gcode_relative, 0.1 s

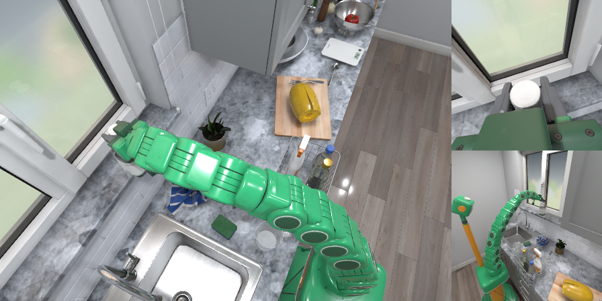R 856 72 561, 88 -15 -45, -17 -99 -1, 41. Camera 395 293 1169, 24 -43 -87, -89 -45 -2

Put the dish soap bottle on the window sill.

G91 G1 X14.8 Y12.5 Z-3.8 A-0.4 B-0.1 C3.2 S30.7
